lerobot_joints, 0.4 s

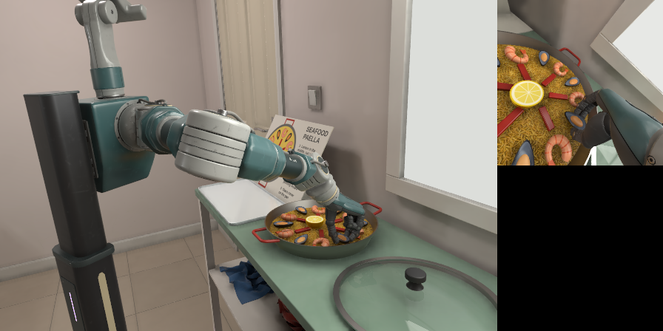R joints 82 118 -107 121 49 -40 52, 314 -512 44, 0 1 -100, 88 -48 0, 23, tips 15 27 124, 24 66 125, 6 66 125, -10 42 58, -22 41 52. Torso joints 702. Base. Camera -451 -848 475, 75 61 -27, 61 -79 -7
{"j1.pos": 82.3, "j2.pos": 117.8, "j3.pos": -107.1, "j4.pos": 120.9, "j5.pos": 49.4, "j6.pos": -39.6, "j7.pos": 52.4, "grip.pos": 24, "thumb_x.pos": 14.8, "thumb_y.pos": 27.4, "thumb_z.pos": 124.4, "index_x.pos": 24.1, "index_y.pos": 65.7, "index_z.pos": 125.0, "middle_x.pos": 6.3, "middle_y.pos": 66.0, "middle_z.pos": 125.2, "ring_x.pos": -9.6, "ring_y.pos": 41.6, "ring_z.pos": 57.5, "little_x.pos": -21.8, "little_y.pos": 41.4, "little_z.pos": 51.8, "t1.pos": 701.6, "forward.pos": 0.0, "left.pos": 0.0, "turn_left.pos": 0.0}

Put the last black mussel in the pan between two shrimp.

{"j1.pos": 82.4, "j2.pos": 117.5, "j3.pos": -107.9, "j4.pos": 120.5, "j5.pos": 48.6, "j6.pos": -39.1, "j7.pos": 53.1, "grip.pos": 9, "thumb_x.pos": 15.6, "thumb_y.pos": 33.9, "thumb_z.pos": 122.6, "index_x.pos": 23.2, "index_y.pos": 63.2, "index_z.pos": 124.4, "middle_x.pos": 6.2, "middle_y.pos": 62.6, "middle_z.pos": 124.2, "ring_x.pos": -10.6, "ring_y.pos": 42.6, "ring_z.pos": 57.5, "little_x.pos": -21.4, "little_y.pos": 41.0, "little_z.pos": 52.0, "t1.pos": 701.5, "forward.pos": -0.1, "left.pos": 0.1, "turn_left.pos": 0.0}
